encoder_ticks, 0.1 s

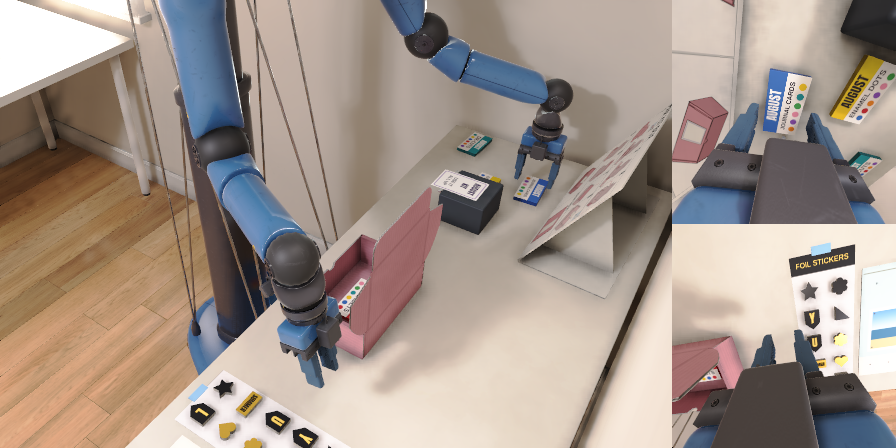R joints 30 5 92 6 -87 -30, 464 -410 119, 21 0 -98, 0 -100 0, 30. L joints 23 26 50 0 -76 -109, 531 404 43, -1 0 -100, -100 -7 1, 70. Torso joints 827. Base. Camera 830 -914 937, -43 64 -64, 83 56 0
2390,2108,3096,2117,1058,1708,30,2306,2343,2614,2049,1184,810,70,827,0,0,2048

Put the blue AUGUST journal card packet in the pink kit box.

2390,2108,3096,2117,1058,1708,30,2307,2360,2545,2047,1237,813,69,827,0,0,2048
